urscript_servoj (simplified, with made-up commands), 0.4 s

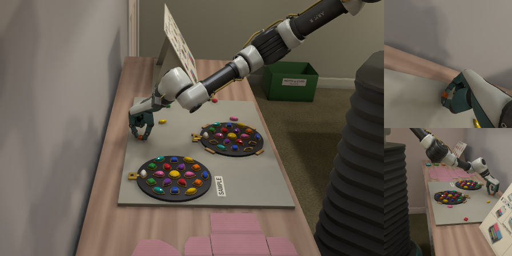R joints -2 47 61 14 -51 74, 309 -705 828, 0 0 -100, 24 -97 0, 4, tips 15 33 124, 15 61 126, 7 44 71, -10 40 63, -21 39 57. Torso joints 451. Base. Camera 1217 31 1510, -75 -45 -49, -55 83 6
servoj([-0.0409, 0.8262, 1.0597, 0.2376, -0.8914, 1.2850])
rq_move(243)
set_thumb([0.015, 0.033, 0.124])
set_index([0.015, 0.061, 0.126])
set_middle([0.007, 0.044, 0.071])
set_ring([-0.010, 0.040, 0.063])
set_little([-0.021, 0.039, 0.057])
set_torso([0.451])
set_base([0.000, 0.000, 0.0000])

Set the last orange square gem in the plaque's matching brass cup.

servoj([-0.3433, 0.9692, 1.4111, 0.2948, -1.0107, 1.5629])
rq_move(255)
set_thumb([0.016, 0.038, 0.123])
set_index([0.016, 0.055, 0.125])
set_middle([0.007, 0.044, 0.069])
set_ring([-0.010, 0.040, 0.061])
set_little([-0.021, 0.039, 0.056])
set_base([0.000, 0.000, 0.0002])
